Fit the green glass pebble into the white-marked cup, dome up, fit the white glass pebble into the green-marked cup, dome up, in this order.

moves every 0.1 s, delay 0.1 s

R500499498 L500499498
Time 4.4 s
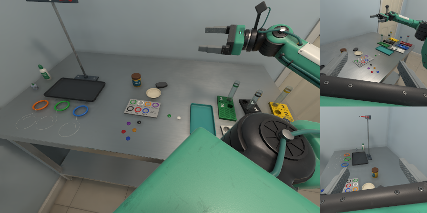C546 R538552382408510537536484592110e640567287 L405552303585515551550509414110e374615219

hold
L500500499
R500499499e500497501 L500500499e502499498
Re500496500 Le503497497
Re500495499 Le503497496
R500500498e500494499 Le504497496
Re500493499 Le505495495
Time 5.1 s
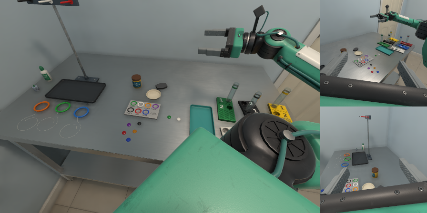C546 R538555382408510537535484592110e640568287 L405554303585515551550510414110e375617218

Re499492498 Le505494494
R501500498e499491498 Le505494493
Re499490498 L500501498e506493493
Re499489498 Le506492493
Re499489499 L500500499e506491493
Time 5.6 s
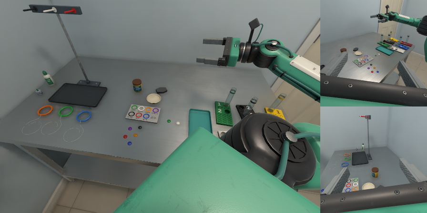C546 R538563382408510537535484592110e639572285 L405563303585515551550510414110e378622214

R500500499e499489499 Le507490493
Re499488499 Le507489492
Re499489498 Le507489492
R501499498e498488498 Le507489493
Re498489498 L499500498e507489493
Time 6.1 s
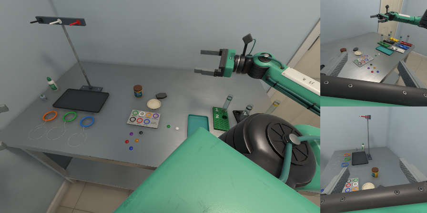C546 R538575382408510537535484592110e638577283 L405575303585515551550510414110e383627209

Re498489499 Le507488493
Re498488499 Le507488493
Re498488499 L500499499e507488494
R501499499e498489499 Le507487494
Re497489499 Le507486494
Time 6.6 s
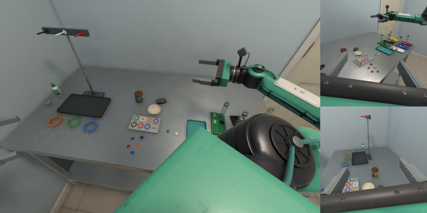C546 R538585382408510537535484592110e637582283 L405585303585515550550509414110e386632206

Re497489498 Le507486493
Re497489499 Le507486494
Re498490499 Le506488495
R500499498500500499500e498492499 Le504490496
Re499493499 Le503492497
